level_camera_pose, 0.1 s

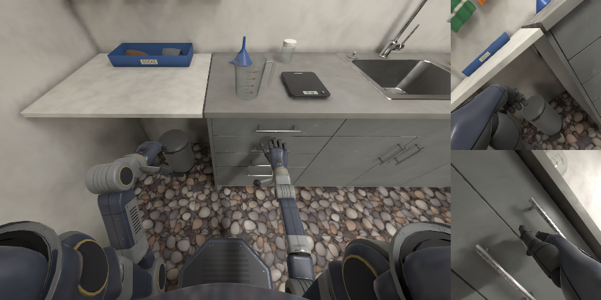R 231 597 460, 14 59 80, -12 -79 60, 0, tips 64 96 80, 24 80 105, 7 92 111, -13 78 106, -32 68 91. L -239 473 320, 0 97 26, 0 26 -97, 70, tips 15 -4 124, 21 -89 125, 4 -89 125, -12 -90 122, -27 -88 109. Base. Head 0 52. Camera 664, 0 79 62, 100 0 0
R558649365514559580488421560000t500500500i500500500m500500500r500500500l500500500 L440618330500597526500526403070t500500500i500500500m500500500r500500500l500500500 B500500500 E500500

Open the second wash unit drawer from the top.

R557652362507555583494417556000m497493500r500500501 Ll499497499 B499500499
